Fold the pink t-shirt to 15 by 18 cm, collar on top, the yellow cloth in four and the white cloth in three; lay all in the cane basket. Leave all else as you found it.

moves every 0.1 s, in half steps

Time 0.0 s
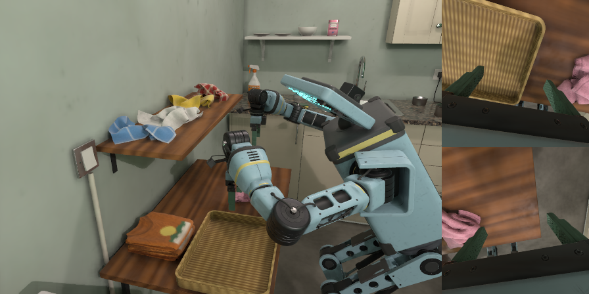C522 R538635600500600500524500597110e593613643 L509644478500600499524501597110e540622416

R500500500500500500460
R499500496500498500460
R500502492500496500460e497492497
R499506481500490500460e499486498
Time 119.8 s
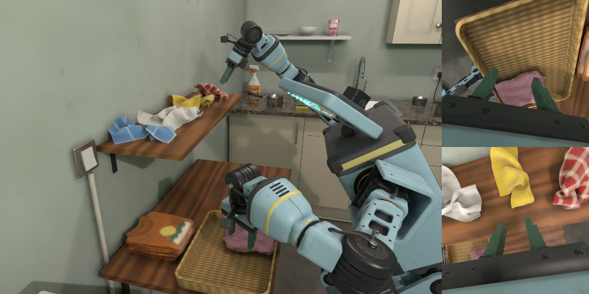C522 R497558563451586513524500597036e578562575 L511646427500598519427487567062e563607362

R477542502
R477542502499500502500
R477542502501500502500
R477538502501500502500
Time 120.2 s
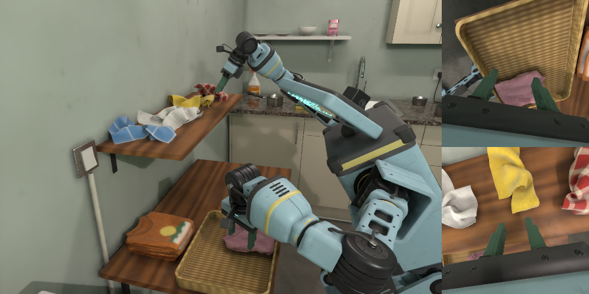C522 R492567563449585513524500597036e576568580 L511646427500598519427487567062e563607362

R480534503e496514513
R485526500499500502500
R492514500
hold
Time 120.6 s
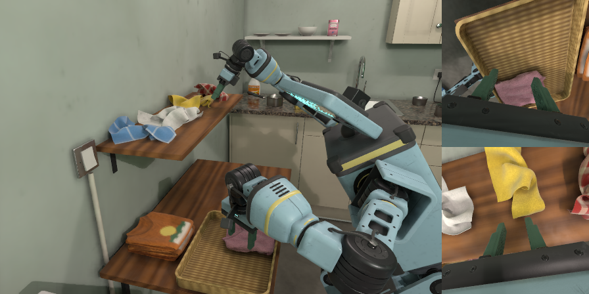C522 R489573564448585513525500597036e575570582 L511646427500598519427487567062e563607362

hold
hold
R495504503
R491508504
R484512506
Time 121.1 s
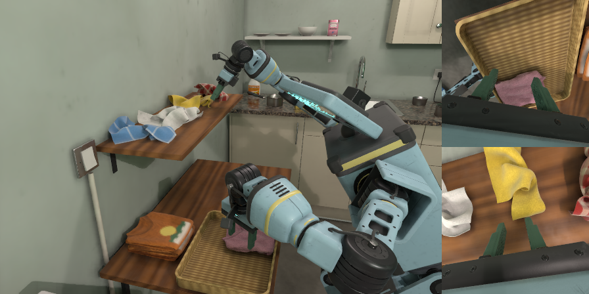C522 R488574564448585513525500597036e574571582 L511646427500598519427487567062e563607362

R479516506
R477520508
R477522506
R479522506
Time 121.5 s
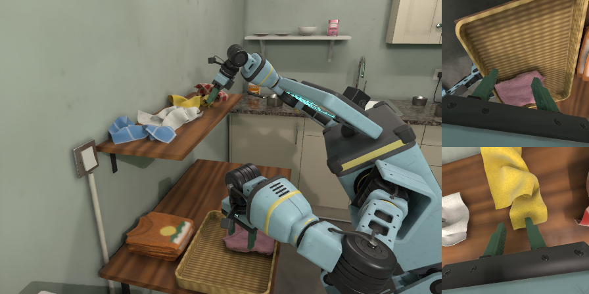C522 R483578566448585513525500597036e572573580 L511646427500598519427487567062e563607362

R482522505
R486516504
R491510502
R496506501
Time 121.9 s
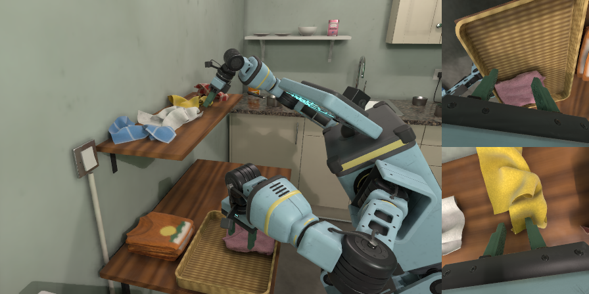C522 R480581567448585513525500597036e571575580 L511646427500598519427487567062e563607362

hold
hold
hold
R500502500
R500506500
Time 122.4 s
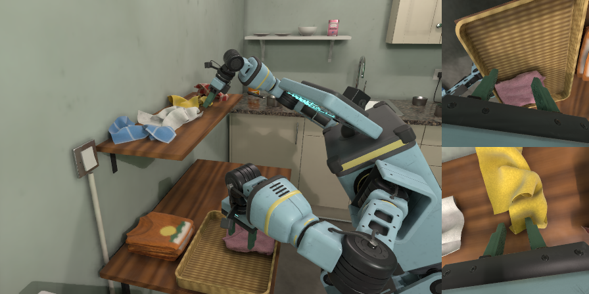C522 R480582567448585513525500597036e571575580 L511646427500598519427487567062e563607362

R500510500
R500510500
R500500500
hold
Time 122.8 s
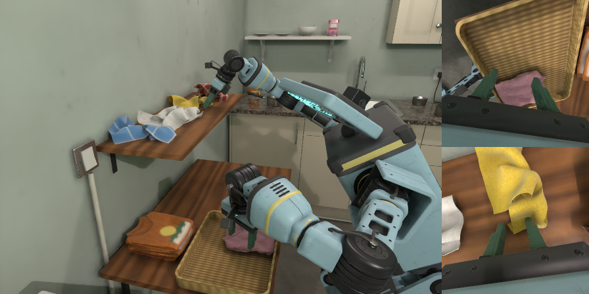C522 R480582567448584514525500597036e571576581 L511646427500598519427487567062e563607362

hold
hold
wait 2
R500500500500500500493
hold
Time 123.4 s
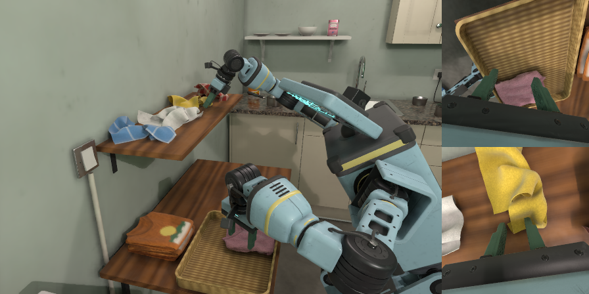C522 R480582567448585513525500597029e571576581 L511646427500598519427487567062e563607362

hold
hold
R498500499498500499493
hold
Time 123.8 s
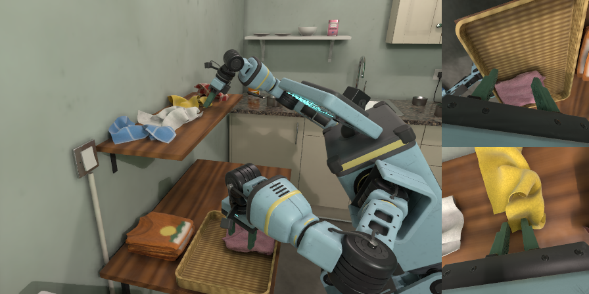C522 R480582567448585513525500597022e571576580 L511646427500598519427487567062e563607362

R500502500500500500500
hold
hold
hold
R500500500500500500490
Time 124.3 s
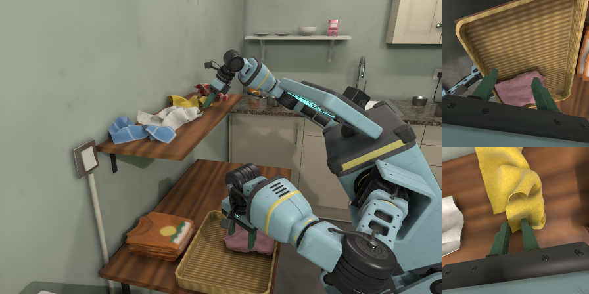C522 R480582567448585513525500597022e571576581 L511646427500598519427487567062e563607362

R500500500500500500490
hold
hold
R500500500500500500496
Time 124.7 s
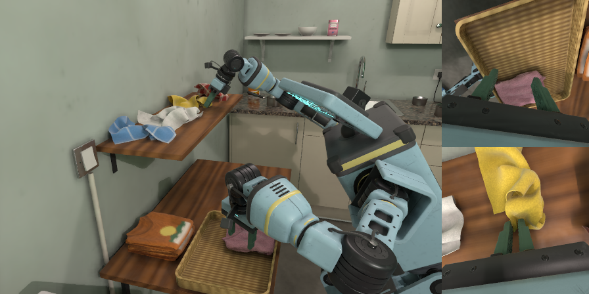C522 R480582567448585513525500597012e571576581 L511646427500598519427487567062e563607362

hold
hold
hold
R500500500500500500495
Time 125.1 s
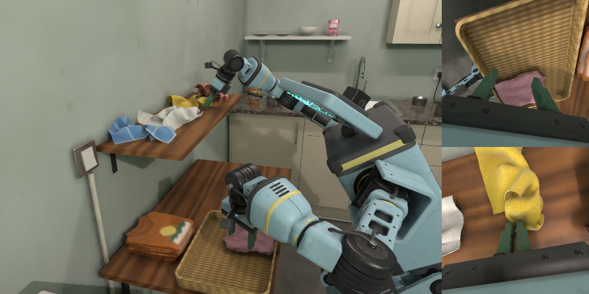C522 R480582567448585513525500597004e571576581 L511646427500598519427487567062e563607362

hold
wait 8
R502496499
R505488497
R514474496
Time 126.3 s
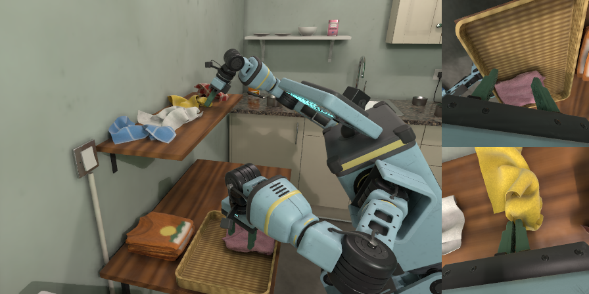C522 R481581566448585513525500597004e571575580 L511646427500598519427487567062e563607362

R522466496501500502500
R533462495501500504500
R542464498501500504500
R549466497501500504500
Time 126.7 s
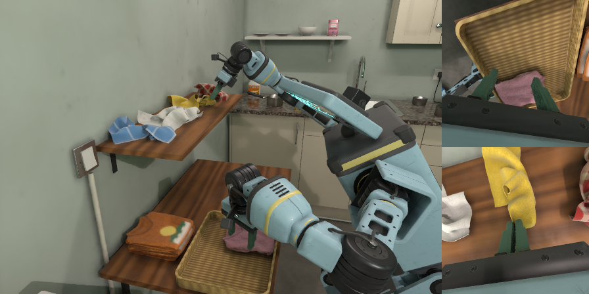C522 R487573565446583514525500597004e574572583 L511646427500598519427487567062e563607362

R554470499501500504500
R558476502501500502500
R557482504501500502500e531488538
R558486502501496502500
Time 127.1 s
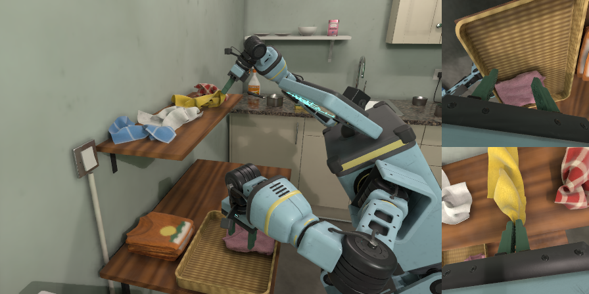C522 R499568565443581515525500597004e580570592 L511646427500598519427487567062e563607362

R558488502501494502500
R557490504499492502500
R557492506499492502500
R552494507501494502500
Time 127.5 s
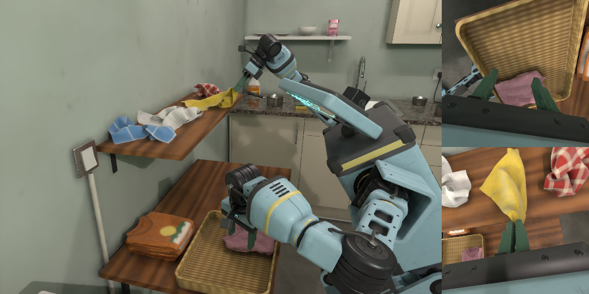C522 R512565566441580512519500598004e587571601 L511646427500598519427487567062e563607362

R546496505502494501500
R534498504500496500500
R520500502
R508500502500498500500
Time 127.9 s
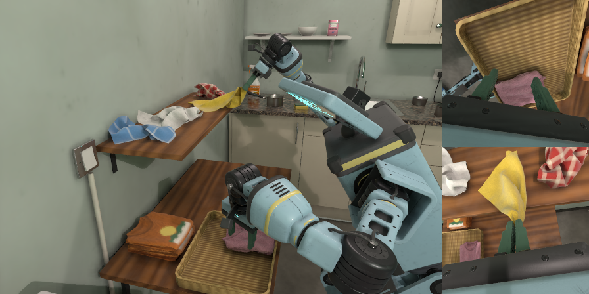C522 R520565566439579510517500599004e590571605 L511646427500598519427487567062e563607362

hold
hold
hold
L501496504499502502478
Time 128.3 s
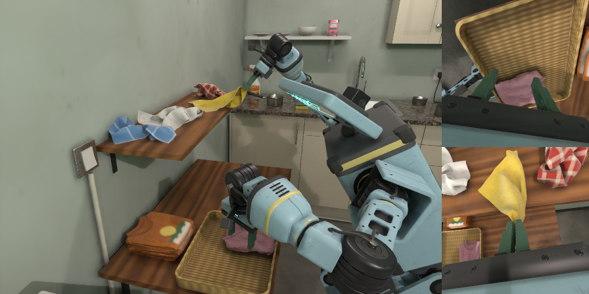C522 R520565567439579510516500599004e591572606 L511646427500598519427487567062e563607362

R502500501 L500488508501506504500
R504500501500498500500 L500478515500512508500
R506500502500496500500 L501468519499516512500
R506500502500496500500 L501460525500520515500
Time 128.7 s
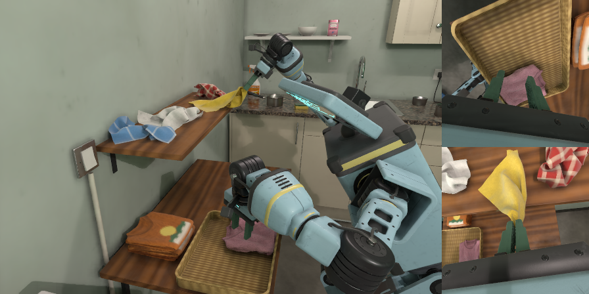C522 R521565567439579509514500599004e591572606 L511640431494598519435482574040e562606362

R508500500500496500500 L499456531501522517500
R508500500500496500500 L499454533501524517500
R508500502500494500500 L499454533499524516500
R508498502 L498454535499524516500
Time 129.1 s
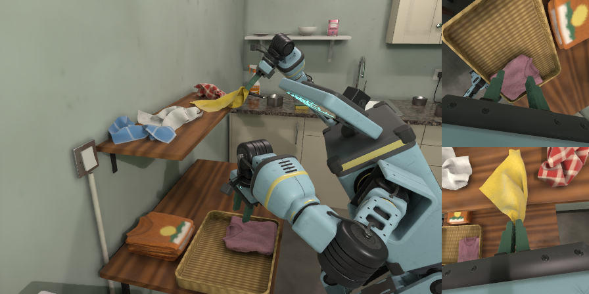C522 R522565567439579507511500599004e592573607 L511630438485597521453474584040e559603365

R506498502500496500500 L498454537499522518500
R506500502500494500500 L500454537501522519500
R508500502500494500500 L500456537501524517500e489474516
R508500502500496500500 L499456539499524516500
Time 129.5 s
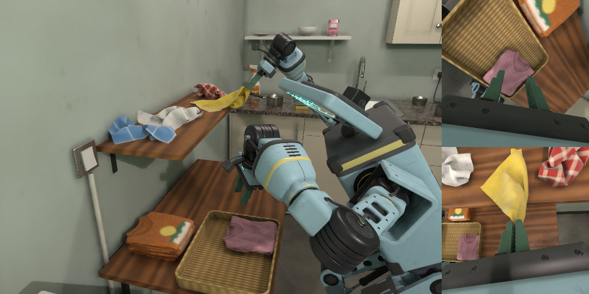C522 R524564567439579505507500600004e593573609 L511620446477594525472469591040e556598368

R508500502500496500500 L497454539499524516500
R508500502500496500500 L497454539501524517500
R508500502500494500500 L498454541501524517500
R508500502500494500500 L500456542501524517500
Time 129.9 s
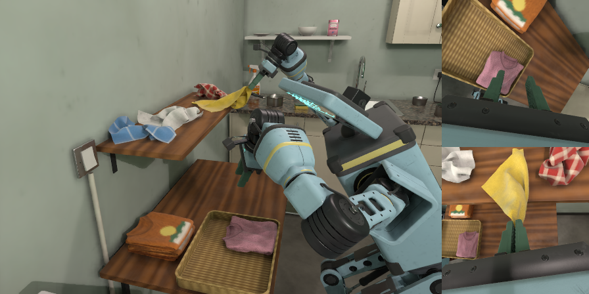C522 R525564568438579502504500600004e594574610 L511610455470590530493467594040e553593373

R508500502500494500500e510498507 L500456542500524515500
R506500502 L498454543500526513500e475490530
R508500502500494500500 L498454543502526513500
R506500502500494500500 L498456543502526513500
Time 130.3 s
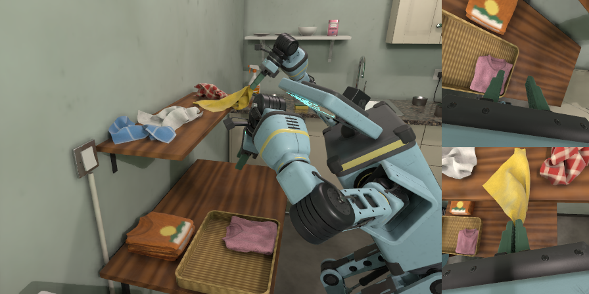C522 R527564568438579500499500600004e596574612 L510600464467587537515466593040e548590379

R508498502500494500500 L500454544502526515500
R508500502500494500500 L499456546500526515500
R507500504500494500500 L499456548500526515500
R507500504 L498456551502526513500
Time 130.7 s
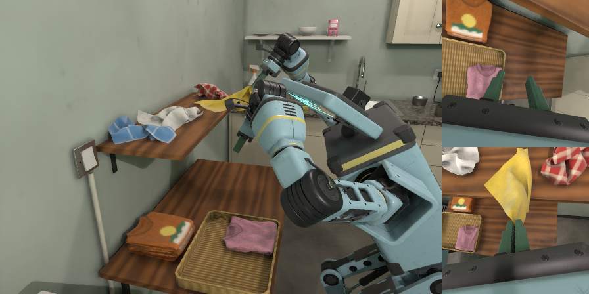C522 R529564569438579497495500600004e596575613 L510590475466583544537469588040e544586386

R508500502501496498500 L498456551502526513500
R508500502501494498500 L498460551500526515500
R508500502500494500500 L496460555500524515500e488476540
R509500505500494500500 L495462559500524513500e490474543
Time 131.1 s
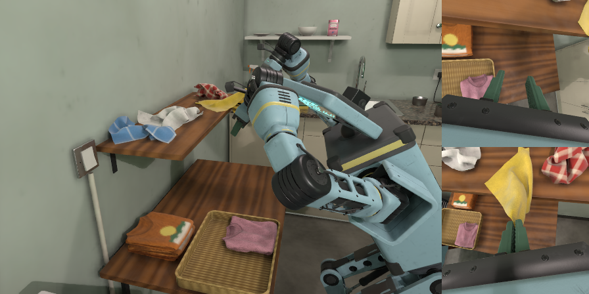C522 R530564569439579495492500600004e597576614 L510581486467580551556473578040e541582395

R510500503500494500500 L497464560500522513500
R510498503500492500500 L494466563499520510500
R510498503500492500500 L493468567497516510500
R511500505498492499500 L491468572495514509500
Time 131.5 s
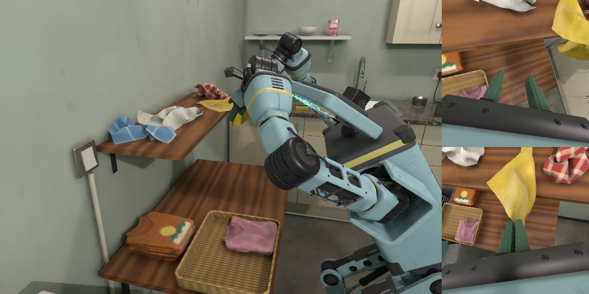C522 R532564570439579492486500599004e599576615 L509574501469578554569479570040e538577408

R512500503500490500500 L490470578495514509500
R512498503500490500500 L489472582495514509500
R512498503500492500500 L489472582498514508500e503476582
R511498505500492500500 L488476576498514508500e509476578
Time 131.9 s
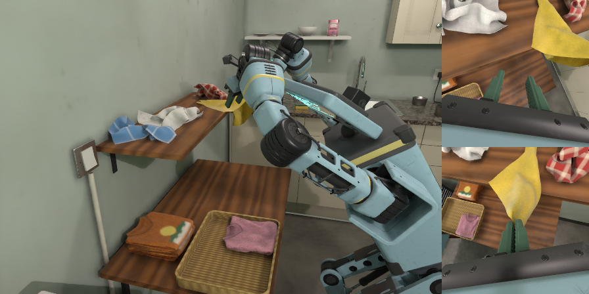C522 R535564571440579488480500598004e600578617 L506567518471578555577485562040e538571426

R512500503500494500500 L489480568498512508500e510480572
R508500502500496500500 L492486550498508506500
R504500501500496500500 L495492530499504504500
L497496512
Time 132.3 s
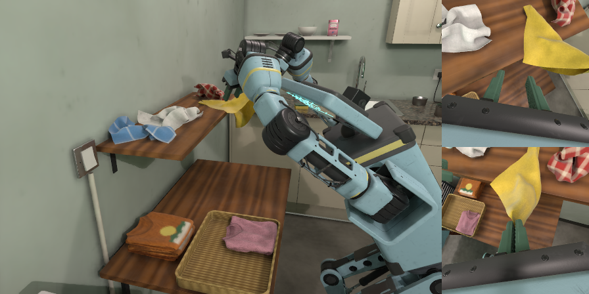C522 R536564571440579485476500597004e601579618 L505565528471578555581489558040e540568438

hold
hold
hold
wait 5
L502502501502498499500
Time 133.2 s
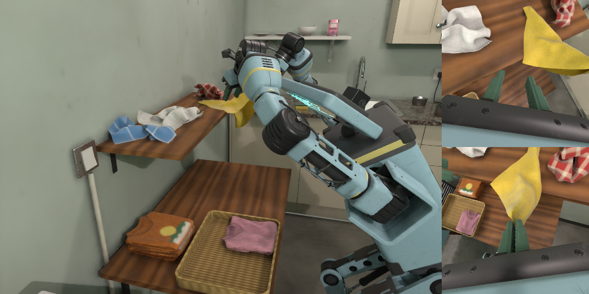C522 R536564571440579485476500597004e601579618 L505565528471578555581489558040e540568439

L504502501506498495500
R502500499 L506504500509496490500
L508506500515492486500
R502500501 L510508501520490483500
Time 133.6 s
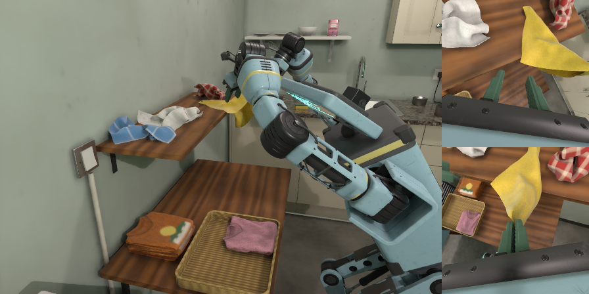C522 R537564571440579485476500597004e601579618 L506566528474576560577480560040e538570436

R504500501 L510510503522490481500
R504500499 L510512503523490480500
L510510503521490479500
R502498499 L509510505521490479500
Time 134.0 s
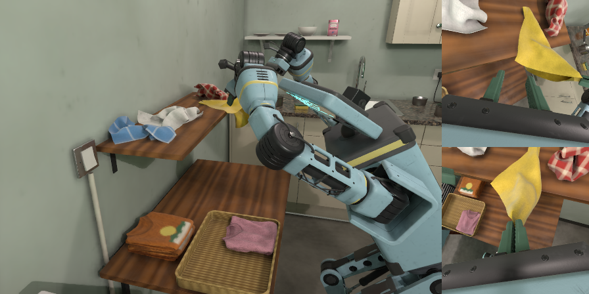C522 R537564571440579485476500597004e601579618 L508568529479569570568459561040e535576430

R504498499 L509512505523490480500e488526469
L507514504523490480500e491524466
R502500501 L507514504523490480500e489528472
R504500501 L505514506523490480500
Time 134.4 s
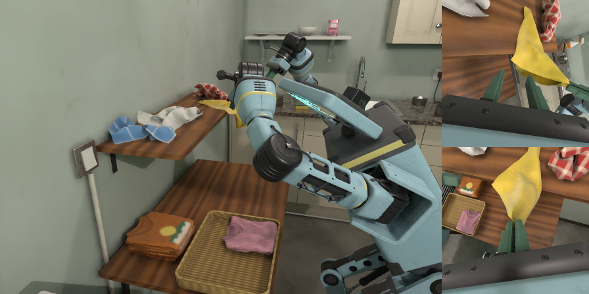C522 R538563571440579485476500597004e601579618 L510571530483559579555439557040e532581424

L502512507523490480500
R502500499 L504514507521490479500
R502500499 L505514506520490481500
R504500499 L503514505522490481500
